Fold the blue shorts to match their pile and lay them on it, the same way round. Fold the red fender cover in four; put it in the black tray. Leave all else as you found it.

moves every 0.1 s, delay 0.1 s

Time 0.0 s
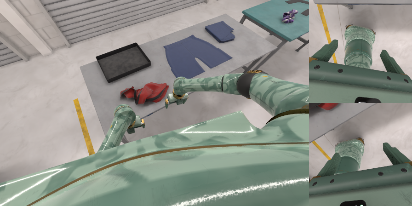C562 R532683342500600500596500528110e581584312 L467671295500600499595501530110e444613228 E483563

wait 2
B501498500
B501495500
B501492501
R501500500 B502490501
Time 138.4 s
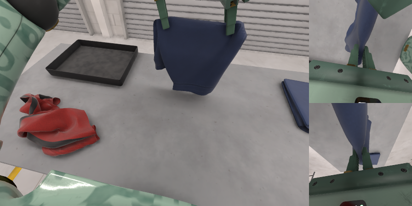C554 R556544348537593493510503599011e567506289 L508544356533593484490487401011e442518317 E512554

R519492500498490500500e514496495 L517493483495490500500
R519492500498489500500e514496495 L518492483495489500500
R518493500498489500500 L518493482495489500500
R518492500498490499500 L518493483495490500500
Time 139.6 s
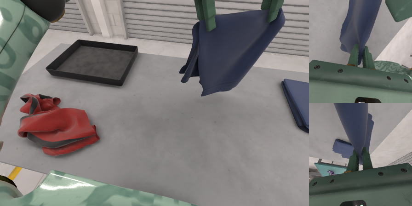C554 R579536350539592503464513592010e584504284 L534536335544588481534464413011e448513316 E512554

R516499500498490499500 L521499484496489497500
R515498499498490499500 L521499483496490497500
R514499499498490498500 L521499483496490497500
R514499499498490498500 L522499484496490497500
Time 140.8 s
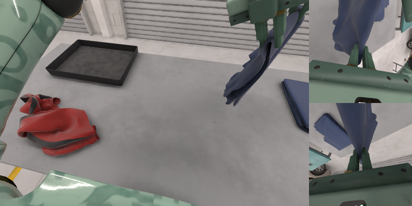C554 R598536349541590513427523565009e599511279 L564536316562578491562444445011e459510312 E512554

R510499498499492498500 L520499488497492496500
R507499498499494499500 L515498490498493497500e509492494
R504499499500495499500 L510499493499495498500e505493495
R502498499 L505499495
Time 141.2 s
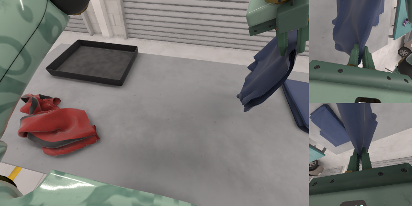C554 R602537349541590517421526556008e602513277 L572537312566575495566439455011e464509310 E512554

hold
hold
R499499500500500500500
hold
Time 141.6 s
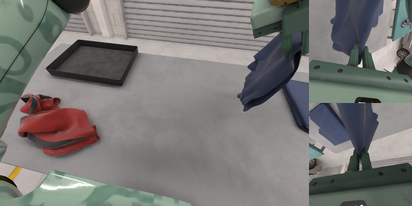C554 R602537349541590517420526554008e603514277 L573537311567574496566439456011e465508309 E512554

hold
hold
hold
E494499
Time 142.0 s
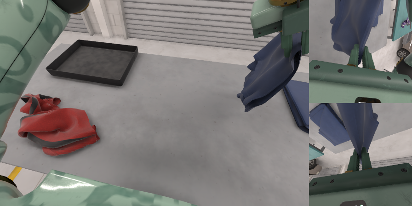C554 R602537349541590517420526554008e603514277 L573537311567574496566439456011e465508309 E512554

E473493
E442484
E413476
E399472
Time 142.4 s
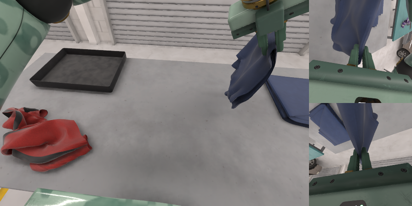C552 R584537362538590523413526542008e596514291 L561537320567574505571439466011e455508303 E503552

E405474
E431481
hold
hold
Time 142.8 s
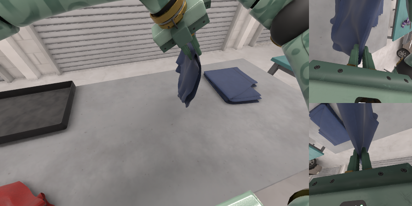C546 R531539383527590535404526508008e568516321 L524539336560574529579439494011e432510281 E482546

hold
R500499499
hold
hold
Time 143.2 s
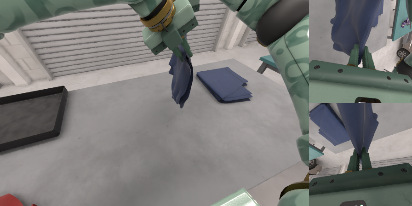C546 R526539384526590536404526505008e565516323 L521540336559574531579439497011e430510278 E480546

hold
hold
B500499500
B499496501
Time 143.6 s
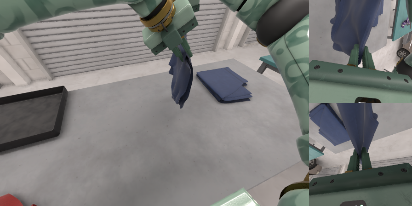C546 R526539384526590536404526505008e565516323 L521540336559574531579439497011e430510278 E480546

L499499499500500500500 B498492503
B498488505
B497483506
L500499499 B496479507
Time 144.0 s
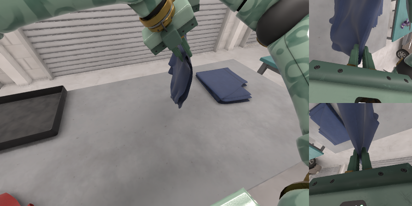C546 R526539384526590536404526505008e564516323 L521539336559574532579439497011e429510279 E480546

B495476509
B495472510
B494469511
B493466512
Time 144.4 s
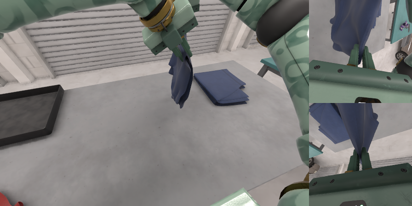C546 R526539384526590536404526505008e564516323 L521539336559574532579439497011e429510279 E480546

B493462513
B493459515
B492457516
B491454516
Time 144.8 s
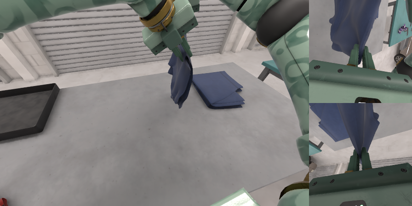C546 R526539384526590536404526505008e563516322 L521539336559574532579439497011e428510279 E480546

B491451517
B491450518
B490448518
B490447519
